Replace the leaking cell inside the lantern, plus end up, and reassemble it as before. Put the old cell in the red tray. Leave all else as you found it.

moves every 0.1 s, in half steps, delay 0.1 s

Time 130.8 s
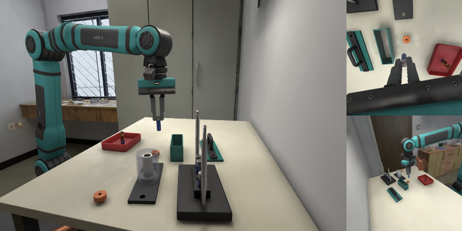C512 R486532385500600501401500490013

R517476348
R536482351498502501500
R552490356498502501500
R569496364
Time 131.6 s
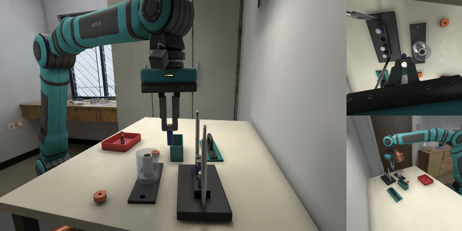C512 R501528342500600500400500493013

R574526461
R545538483
R522550494
R507556500
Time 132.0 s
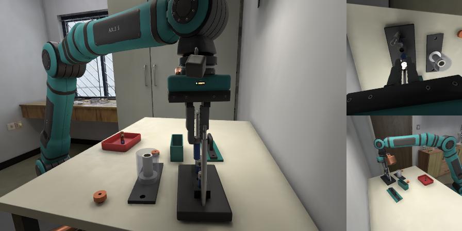C512 R512532335500600500400500493012

R501554502
R499538503
hold
hold
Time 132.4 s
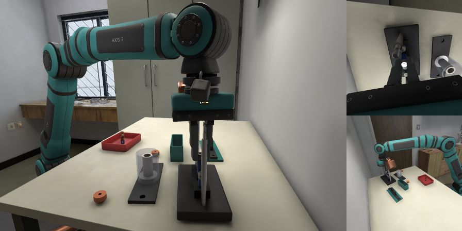C512 R513541334500600499400500493012

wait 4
R500496504
hold
hold
hold
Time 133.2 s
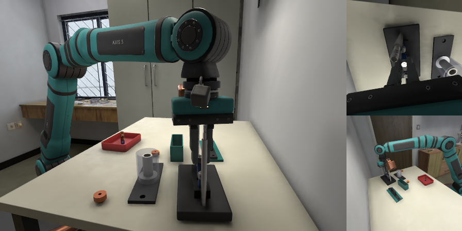C512 R513542335500600499400500493012

R499498503
R499500503
R499506503
R498510504
R498512504
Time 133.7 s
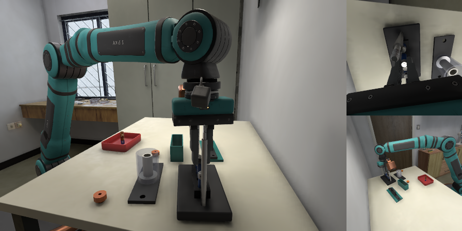C512 R513543335500600499400500493012

R498512504
R499512503
R499512503
R499514503
